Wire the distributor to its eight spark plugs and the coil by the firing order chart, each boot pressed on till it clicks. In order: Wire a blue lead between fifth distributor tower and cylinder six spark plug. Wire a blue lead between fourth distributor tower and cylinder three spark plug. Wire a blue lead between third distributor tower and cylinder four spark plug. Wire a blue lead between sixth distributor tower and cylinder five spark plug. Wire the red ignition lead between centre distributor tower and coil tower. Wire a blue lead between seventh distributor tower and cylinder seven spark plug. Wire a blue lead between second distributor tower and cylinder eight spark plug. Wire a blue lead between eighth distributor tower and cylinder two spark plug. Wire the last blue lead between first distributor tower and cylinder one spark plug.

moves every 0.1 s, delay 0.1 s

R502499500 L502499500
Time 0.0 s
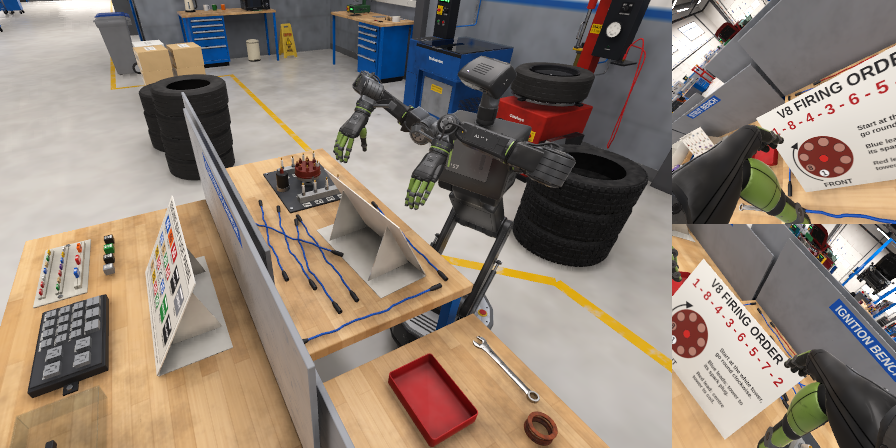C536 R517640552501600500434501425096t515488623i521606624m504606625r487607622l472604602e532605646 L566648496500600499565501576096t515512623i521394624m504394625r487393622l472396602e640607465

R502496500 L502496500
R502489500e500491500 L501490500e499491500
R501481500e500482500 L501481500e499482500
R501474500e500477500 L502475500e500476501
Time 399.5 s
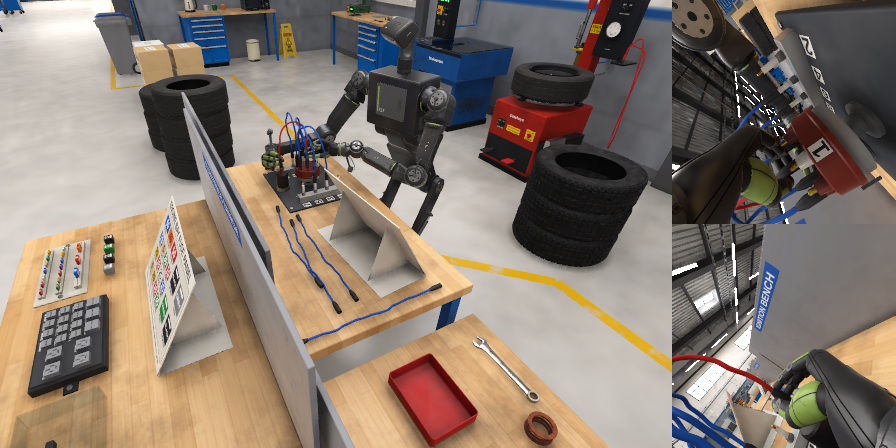C536 R439681619572488432431494428008t516535624i524558626m507558624r490543556l478542551e487684703 L469679630415505448552496415016t514468623i522436625m505437625r490459562l478461556e586687598

R504504501 L503493500t501505500i501498500r500500502
R504506501 Lt500501500m500500501r500500502l500500501
R504507501t502539480i491481492m495481491l500500499 L501497500t500499500i500501500r500500501l500500501
R504509500 Lm499501500
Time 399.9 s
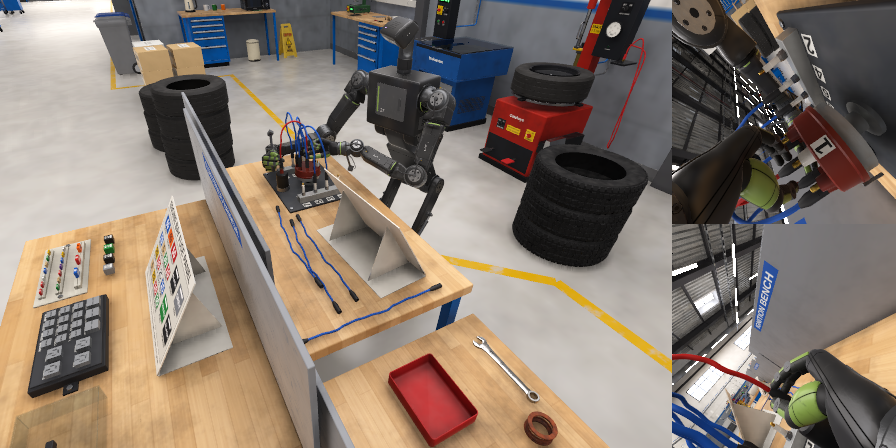C536 R439682620572487432431493428008t518535624i529556625m510559625r490543556l478542551e487684703 L469678630415505448552496415028t515475624i524432625m507432625r490460566l479461559e586687597

R504511500 Lt500499500
R505511500i494478490m494479489l501500500
R505512501502500500500
hold
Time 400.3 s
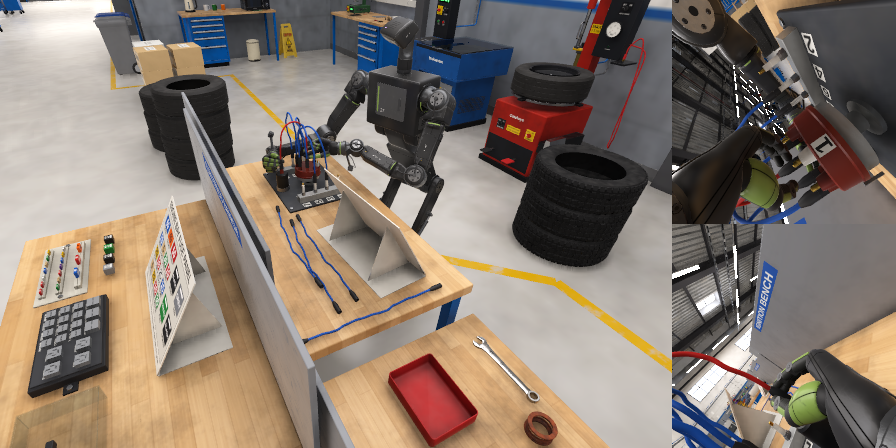C536 R439683620572487432431492428008t519537624i526559627m508561626r490543556l478542551e487684703 L469677630415505448552496415026t515474624i524433625m506432625r490460566l479461559e586687597

hold
hold
hold
hold
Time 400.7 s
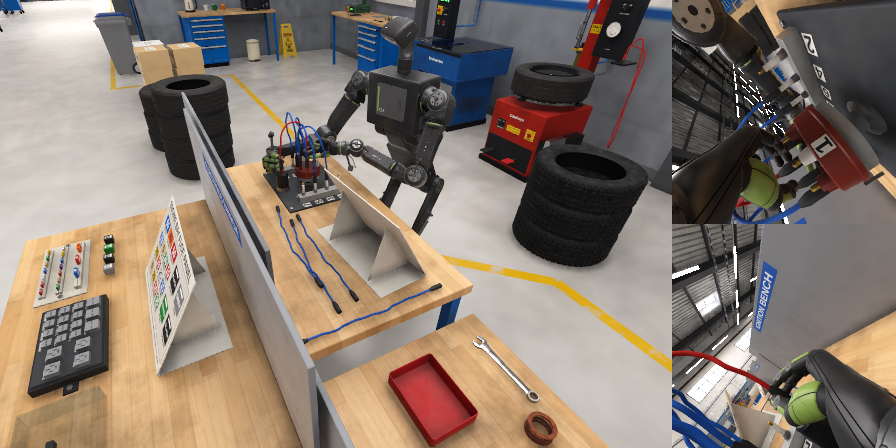C536 R439683620572487432431492428008t520538624i528560627m506561627r490543556l478542551e488684703 L469677630415505448552496415026t515474624i524433625m506432625r490460566l479461559e585687597

R505510501 L500500500
hold
hold
hold
R505508500t499519492i495488496m499488495 L507497503500501501500
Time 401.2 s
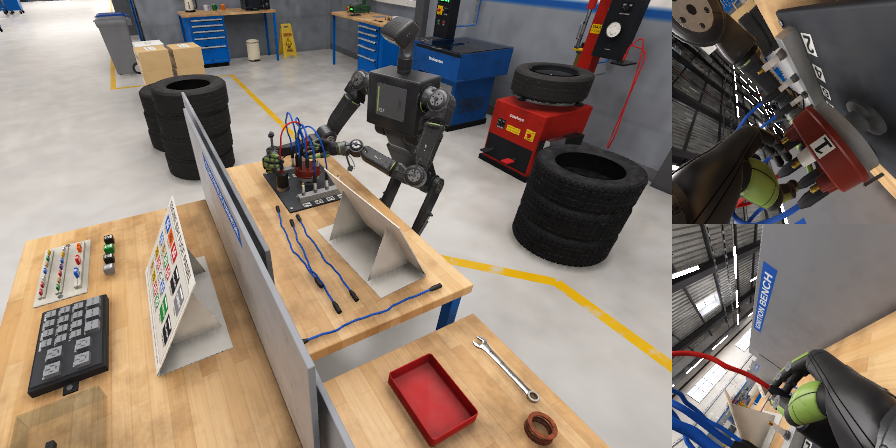C536 R439683620572487432430492429008t520538624i528560627m506561627r490543556l478542551e488684703 L469678630415505447552496415026t515474624i524433625m506432625r490460566l479461559e585687598

R504506500t500499500i500499500m500499500 L514494507500501503500
R503504499t500498500i500502500m500502500 L522491510500500502500
R503500499t499495500i500503499m500503499 L526487509502499500500
R502495499t497490500i498508498m500508498r500499502l500499501 L527483504505499498500
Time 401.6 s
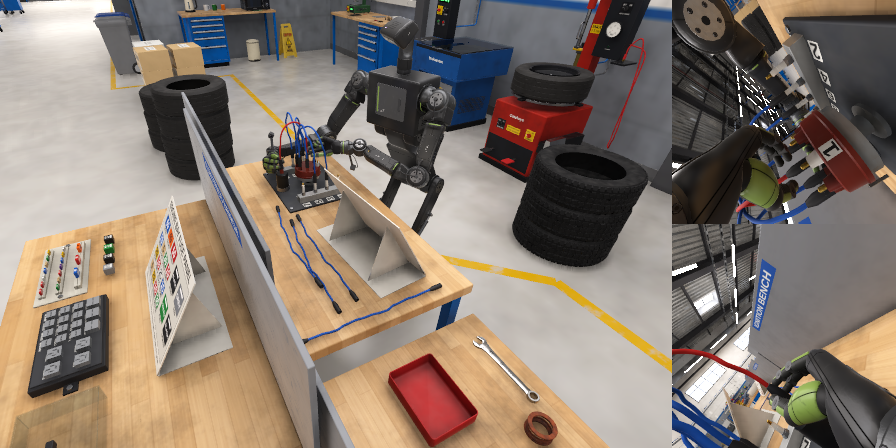C536 R440685620572488432431494428012t522536624i529564627m506563627r490543556l478542551e488685703 L473676633415503448552497414026t515474624i524433625m506432625r490460566l479461559e589688599

R500493500t495490500i498507498r500497503l501498505 L526480497508499496500
R494493504t495494500i497503499m500503499r500498506l500499504 L521477485512498495500
R489494510i497499500m500498500r500499504l501498504 L516476476515498493500
R483493519501500500500i498497500l500499504 L513476471516497492500
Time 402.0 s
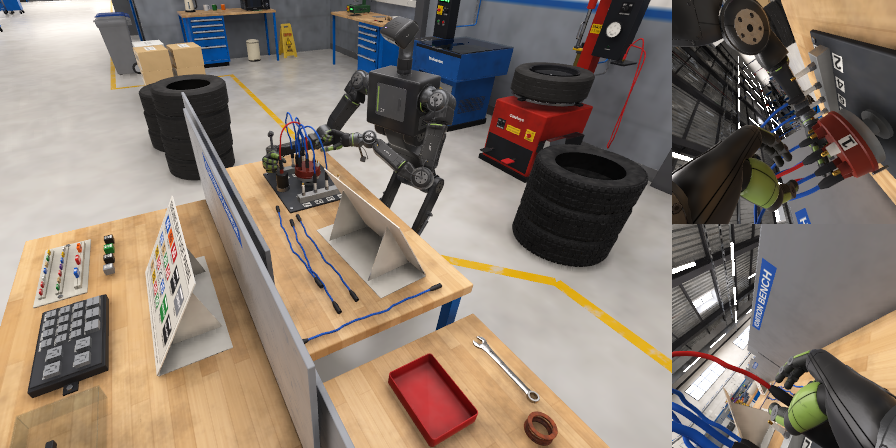C536 R439683619572488432431494428028t518527624i527570625m506570625r490540559l479540554e487684703 L483669633415511448553502415026t515474624i524433625m506432625r490460566l479461559e593687594

R479491525502501501500r500500502l501499504 L512475470517497492500
R476486533505502502500t499500501r500500502 L512474470517497493500
R475483538508503502500r500500502e484486529 L512475470517497493500
R476479543511505503500r500500502 L512475469517497492500
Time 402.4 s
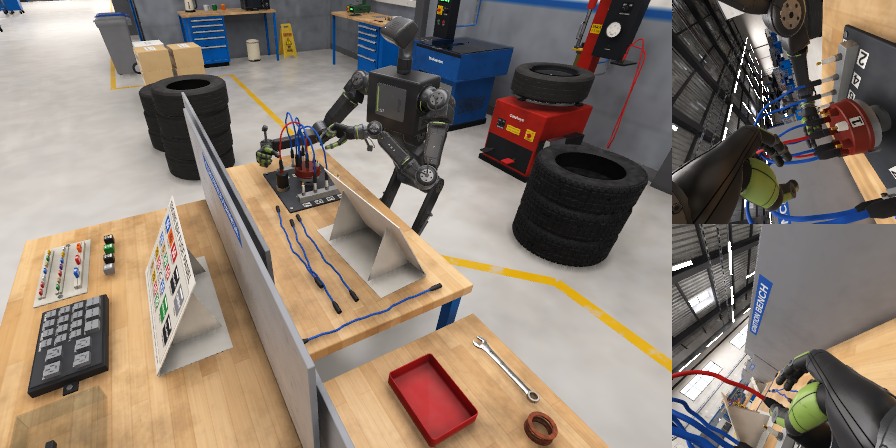C536 R431680628572490431430495428027t516526624i524568625m506568625r490540563l479539558e481680708 L488660620420533450557517420026t515474624i524433625m506432625r490460566l479461559e593680583

R479477544513506504500r500500502 L513475469517498492500
R480475545514507505500 L515476468517498492500
R480475545515507505500 L518477467517497492500
R480475544515506505500 L523477466516497492500
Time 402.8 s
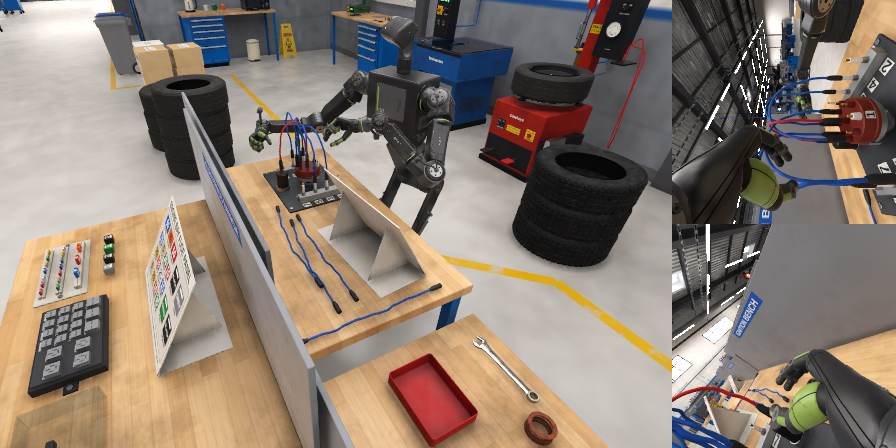C536 R418671648565509425424505435027t515526625i524568625m506567625r490540565l479539559e477673725 L495649606427556460563531429026t515474624i524433625m506432625r490460566l479461559e596670573

R481475544515506504500 L528478465516498493500
R481475544515507504500 L533479464516498493500
R481475544516507505500 L537480464517497492500
R482476543516506505500 L539480464516497492500
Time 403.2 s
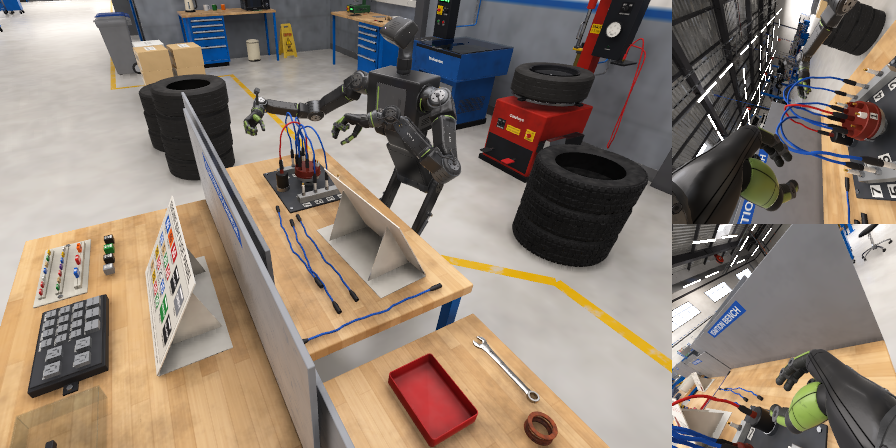C536 R409662667556530423418513445027t515526625i524568625m506567625r490540566l479539559e472662739 L506641592436571473569539440026t515474624i524433625m506432625r490460566l479461559e608660564

R483478541515507505500 L538480464516498493500
R485479539515507505500 L538480464516498493500
R487481536516507505500 L538481464516498492500
R490484533516508505500 L538481464516498492500
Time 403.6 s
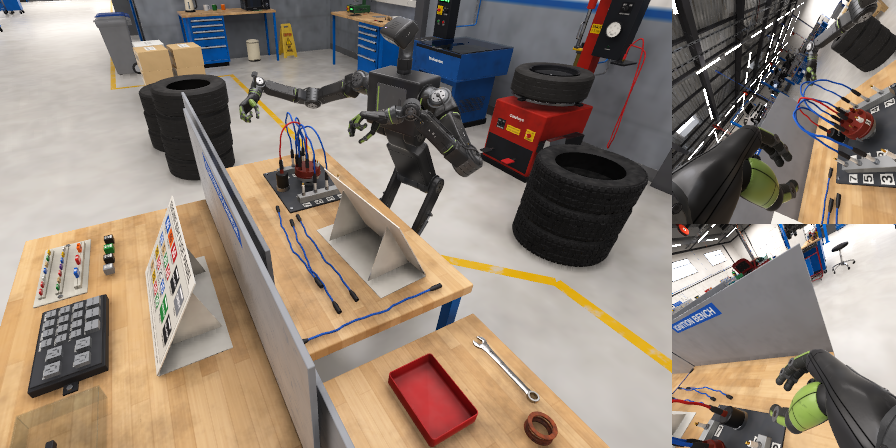C536 R400654685545552427411518458027t515526625i524568625m506567625r490540566l479539559e470648749 L523633577445583489576545453026t515474624i524433625m506432625r490460566l479461559e624650561

R492485531516508505500 L538482464516498493500
R494485529517508505500e503472517 L534484468514498494500
R494486529517508505500e504471516 L528487474512498494500
R494487529516508505500e504475513 L521490481508499495500
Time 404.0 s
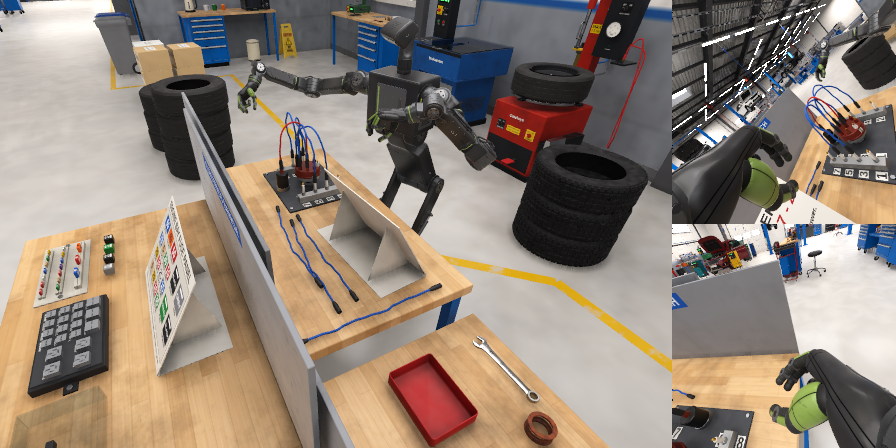C536 R395648699533571438406520473027t515526625i524568625m506567625r490540566l479539559e470637756 L538626563453588507582546465026t515474624i524433625m506432625r490460566l479461559e634644561

R493487529516508505500 L514493488505499497500
R493487529516508505500 L507496495
R494486529516508505500 L503498498
R494487528516508505500
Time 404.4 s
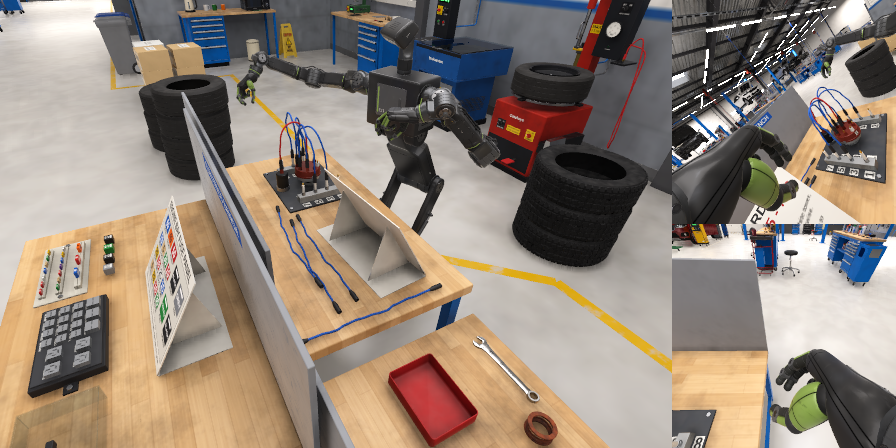C536 R391644713521586454402518489027t515526625i524568625m506567625r490540566l479539559e472627760 L545622558457589514584545471026t515474624i524433625m506432625r490460566l479461559e636642560

R493487528516508505500
R493487528516508505500
R493488528517508506500
R494488528517508506500
